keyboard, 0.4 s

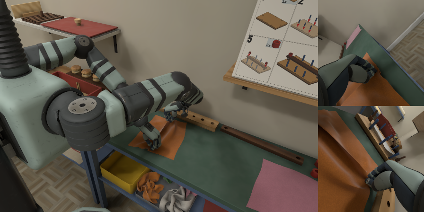R 66 681 829, 0 100 2, -89 -1 46, 0, tips 12 36 102, 14 47 105, 3 45 104, -11 41 102. L -23 682 651, 0 100 -1, -89 1 45, 0, tips 11 -45 99, 17 -46 104, 4 -51 103, -11 -47 102. Base. Camera 694, 1 58 81, 100 -2 0

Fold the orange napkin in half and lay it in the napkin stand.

R> a1 r4 w1 thumb 0 2 0 L> d3 r5 s1 l1 thumb -3 15 10 index 1 -16 6 middle 0 3 3 ring 0 6 0
